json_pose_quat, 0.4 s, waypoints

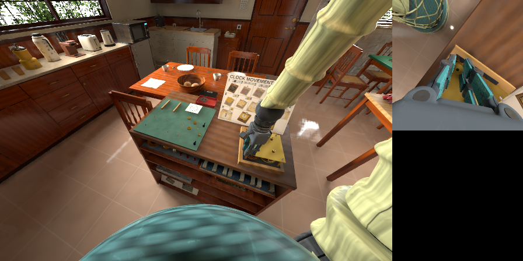R 465 -300 104, 0 1 -100, 100 -9 0, 19. Base. Camera 131 -9 608, 70 -8 -71, -11 -99 0
{"arm": {"position": [0.465, -0.300, 0.104], "rotation": [0.006, -0.737, -0.676, -0.003], "gripper": 0.019}, "base": [0.000, 0.000, 0.000]}

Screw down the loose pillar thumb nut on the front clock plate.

{"arm": {"position": [0.465, -0.300, 0.105], "rotation": [0.002, -0.811, -0.585, 0.000], "gripper": 0.034}}
